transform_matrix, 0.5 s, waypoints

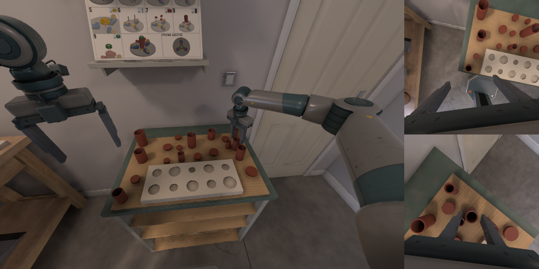R 689 -265 95, 6 -10 -99, -87 -50 0, 56. L 448 284 314, 0 0 -100, 34 -94 0, 128. Base. Camera 141 -8 597, 77 -8 -64, -10 -99 0
right matrix: 0.497 -0.866 0.056 0.689 -0.860 -0.500 -0.103 -0.265 0.117 0.003 -0.993 0.095; gripper: 0.056
left matrix: 0.939 0.344 0.003 0.448 0.344 -0.939 -0.001 0.284 0.002 0.002 -1.000 0.314; gripper: 0.128
base: 0.000 0.000 0.000

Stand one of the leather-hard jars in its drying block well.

right matrix: 0.498 -0.866 0.057 0.689 -0.860 -0.501 -0.102 -0.265 0.117 0.002 -0.993 0.070
left matrix: 0.939 0.344 0.002 0.448 0.344 -0.939 -0.001 0.284 0.002 0.001 -1.000 0.314
